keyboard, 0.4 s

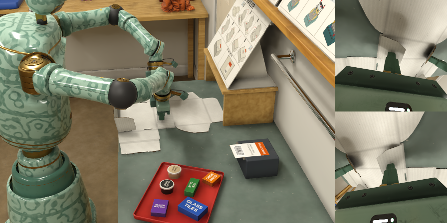R -48 894 1524, -5 94 33, 13 33 -93, 0. L -65 895 1694, 5 95 -32, 13 -32 -94, 0. Base. Camera 933, -1 50 87, 100 3 0

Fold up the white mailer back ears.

R> a2 f20 w14 L> d2 f19 s13
